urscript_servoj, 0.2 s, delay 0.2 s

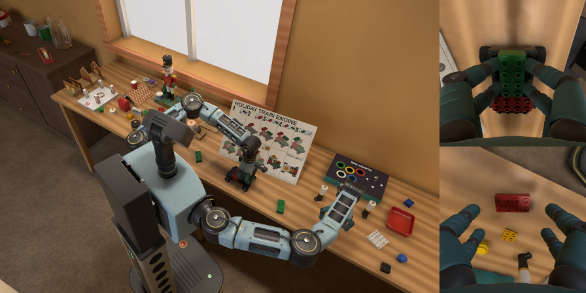R joints 96 64 -97 73 -87 90 60, 517 -455 83, 0 -1 -100, -62 78 0, 80, tips 19 -48 131, 19 48 131, -19 48 131, -19 -48 131. L joints 105 6 -109 88 -76 73 -87, 431 -45 51, 2 0 -100, -97 -25 -2, 24, tips 19 19 130, 19 -21 131, -19 -21 131, -19 19 130. Torso joints 563. Base. Camera -254 -585 1163, 47 50 -73, 75 -66 3
servoj([1.6812, 1.1232, -1.6918, 1.2793, -1.5269, 1.5670, 1.0500]) # right
rq_move(72) # right
set_thumb([0.019, -0.048, 0.131]) # right
set_index([0.019, 0.048, 0.131]) # right
set_middle([-0.019, 0.048, 0.131]) # right
set_ring([-0.019, -0.048, 0.131]) # right
servoj([1.8240, 0.0989, -1.9071, 1.5423, -1.3214, 1.2739, -1.5217]) # left
rq_move(200) # left
set_thumb([0.019, 0.019, 0.130]) # left
set_index([0.019, -0.021, 0.131]) # left
set_middle([-0.019, -0.021, 0.131]) # left
set_ring([-0.019, 0.019, 0.130]) # left
set_torso([0.563])
set_base([0.000, 0.000, 0.0000])

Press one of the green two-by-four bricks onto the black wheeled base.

servoj([1.6840, 1.1216, -1.6909, 1.2770, -1.5267, 1.5712, 1.0496]) # right
set_thumb([0.019, -0.047, 0.131]) # right
set_index([0.019, 0.049, 0.131]) # right
servoj([1.8267, 0.1041, -1.9032, 1.5471, -1.3151, 1.2822, -1.5240]) # left
rq_move(234) # left
set_thumb([0.019, -0.010, 0.115]) # left
set_index([0.019, 0.024, 0.100]) # left
set_middle([-0.019, 0.023, 0.101]) # left
set_ring([-0.019, -0.023, 0.101]) # left
set_torso([0.562])
